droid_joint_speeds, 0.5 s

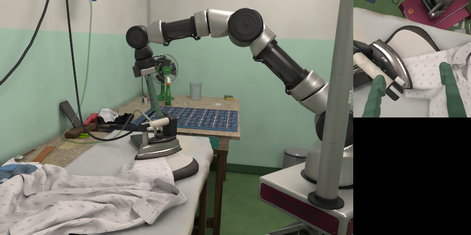R joints -35 41 16 62 -16 91 -20, 480 372 226, -8 -21 -97, -94 35 0, 96. Torso joints 179. Camera -439 914 474, 80 -55 -24, -56 -83 2

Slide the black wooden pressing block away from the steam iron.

[0.12, 0.31, 0.03, -0.57, -0.49, 0.14, -1.39, 0.00, 0.000]
